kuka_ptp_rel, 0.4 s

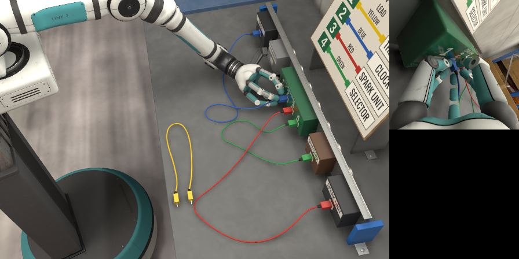R joints 4 88 59 71 -70 59, 770 -267 58, 39 -91 -12, -92 -39 -1, 24, tips 0 -20 147, 19 -6 147, 12 17 147, -12 15 147, -19 -6 147. Torso joints 822. Base. Camera 231 -938 1016, 21 56 -80, 90 -43 -7

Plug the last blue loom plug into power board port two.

PTP_REL {A1 -0.56, A2 -0.19, A3 0.43, A4 0.42, A5 -0.37, A6 0.13}
GRIP(25.6)
SET_ring({ring_x 0.3, ring_y 1.3, ring_z -0.1})
